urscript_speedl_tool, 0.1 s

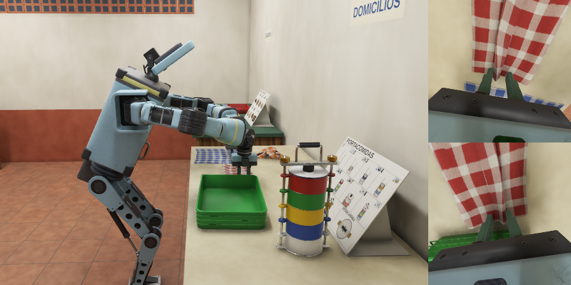R 133 551 1443, 0 100 1, 100 0 7, 28. L 116 550 1704, 1 100 0, -100 1 -7, 28. Base. Camera 580, 0 25 97, 100 0 0

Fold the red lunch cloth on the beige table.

speedl(in_tool([-0.003, 0.006, 0.001, 0.00, 0.00, 0.00]), a=5) # right
rq_move(189) # right
speedl(in_tool([-0.001, -0.011, 0.000, 0.00, 0.00, 0.00]), a=5) # left
rq_move(189) # left
set_base([0.000, 0.000, 0.00])
